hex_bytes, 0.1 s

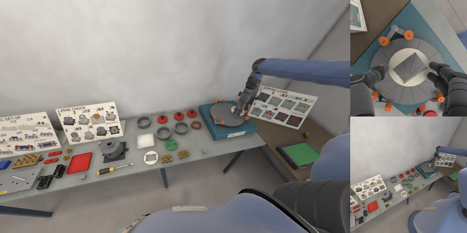R 520 659 711, -1 100 0, -56 -1 -83, 98, tips 0 -61 177, 15 60 178, -15 60 178. Base. Head -12 46. Camera 848, 0 72 69, 100 1 0

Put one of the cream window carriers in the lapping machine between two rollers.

82B7A68518018037B373B800800800800800800800800800800800800800800
